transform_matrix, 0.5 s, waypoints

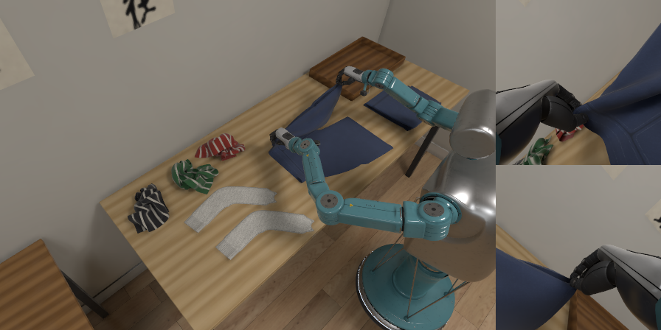R 748 -264 196, 50 -4 -87, 86 -7 50, 0, tips 16 46 123, 22 57 126, 4 52 124. L 776 162 100, 49 -4 -87, -87 7 -50, 0, tips 19 -43 123, 21 -59 126, 4 -53 124. Base. Camera 139 986 1223, 44 -44 -78, -72 -69 -2
right matrix: 0.078 0.864 0.498 0.748 0.997 -0.067 -0.041 -0.264 -0.003 0.499 -0.866 0.196; gripper: 0.000; thumb: 0.016 0.046 0.123; index: 0.022 0.057 0.126; middle: 0.004 0.052 0.124
left matrix: -0.078 -0.866 0.494 0.776 -0.997 0.066 -0.042 0.162 0.004 -0.496 -0.868 0.100; gripper: 0.000; thumb: 0.019 -0.043 0.123; index: 0.021 -0.059 0.126; middle: 0.004 -0.053 0.124
base: 0.000 0.000 0.000

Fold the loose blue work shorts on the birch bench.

right matrix: 0.040 0.865 0.500 0.789 0.999 -0.034 -0.021 -0.239 -0.002 0.500 -0.866 0.197; thumb: 0.017 0.060 0.117; index: 0.020 0.043 0.120; middle: 0.004 0.048 0.123
left matrix: -0.030 -0.868 0.496 0.799 -1.000 0.025 -0.016 0.188 0.001 -0.496 -0.868 0.100; thumb: 0.017 -0.057 0.117; index: 0.020 -0.042 0.119; middle: 0.004 -0.049 0.122
base: -0.029 0.007 -0.038
